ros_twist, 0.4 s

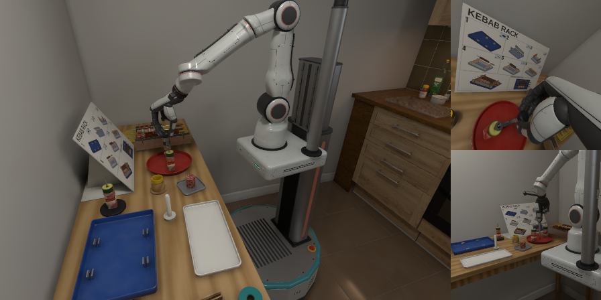R 516 -144 1020, -1 0 -100, 68 -73 -1, 21, tips 22 44 176, 34 86 178, 9 87 177, -14 57 90, -30 56 82. Base. Camera 679 871 1481, -36 -80 -48, -91 41 0

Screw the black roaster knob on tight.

twist: {linear: {x: 0.001, y: 0.000, z: 0.000}, angular: {x: -0.01, y: -0.01, z: -1.23}}
gripper: {position: 0.006}
thumb: {thumb_x: 0.000, thumb_y: 0.000, thumb_z: 0.000}
index: {index_x: 0.000, index_y: 0.000, index_z: 0.000}
middle: {middle_x: -0.001, middle_y: -0.002, middle_z: 0.000}
ring: {ring_x: 0.001, ring_y: 0.003, ring_z: -0.016}
little: {little_x: -0.002, little_y: 0.005, little_z: -0.011}
cmd_vel: {linear: {x: 0.000, y: 0.000}, angular: {z: 0.000}}
